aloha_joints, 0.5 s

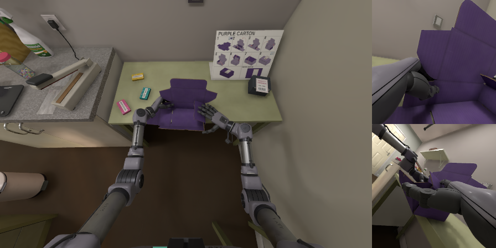R joints 11 10 87 84 -60 -75, 559 -125 805, 38 58 -72, 40 60 69, 93, tips 99 40 85, 30 144 96, 5 153 102, -20 145 98, -44 122 85. L joints 25 1 71 69 -46 -15, 661 88 838, 19 -84 -51, -94 -1 -34, 0, tips 15 -44 123, 21 -57 125, 5 -53 125, -11 -50 121, -29 -52 109. Torso joints 421. Base. Head 0 66. Camera 220 0 1511, 41 0 -91, 0 -100 0
[0.436, 0.023, 1.242, 1.198, -0.810, -0.269, 0.00, 0.015, -0.044, 0.123, 0.021, -0.057, 0.125, 0.005, -0.053, 0.125, -0.011, -0.050, 0.121, -0.029, -0.052, 0.109, 0.200, 0.176, 1.516, 1.467, -1.041, -1.301, 0.97, 0.099, 0.040, 0.085, 0.030, 0.144, 0.096, 0.005, 0.153, 0.102, -0.020, 0.145, 0.098, -0.044, 0.122, 0.085, 0.421, 0.000, 0.000, 0.000, -0.001, 1.151]

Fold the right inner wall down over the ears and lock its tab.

[0.432, 0.019, 1.248, 1.188, -0.808, -0.266, 0.00, 0.020, -0.076, 0.105, 0.019, -0.035, 0.114, 0.005, -0.039, 0.117, -0.011, -0.045, 0.119, -0.029, -0.052, 0.109, 0.162, 0.121, 1.594, 1.320, -1.025, -1.212, 0.96, 0.099, 0.040, 0.085, 0.030, 0.143, 0.098, 0.005, 0.153, 0.101, -0.020, 0.145, 0.098, -0.045, 0.122, 0.085, 0.421, 0.000, 0.000, 0.000, -0.001, 1.151]
